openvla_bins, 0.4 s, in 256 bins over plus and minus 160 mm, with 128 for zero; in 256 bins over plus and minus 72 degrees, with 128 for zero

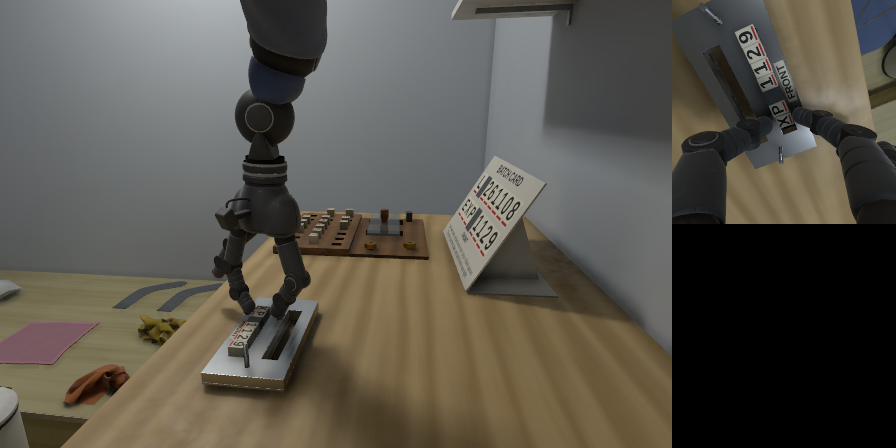R -104 113 632, -4 96 28, -82 -19 53, 71, tips 0 -25 176, 15 19 178, -15 118 160. Base. Camera 1122, -1 -96 -27

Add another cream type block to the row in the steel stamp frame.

128 127 128 128 128 128 113 128 131 129 128 129 128 128 128 128 128 128 128
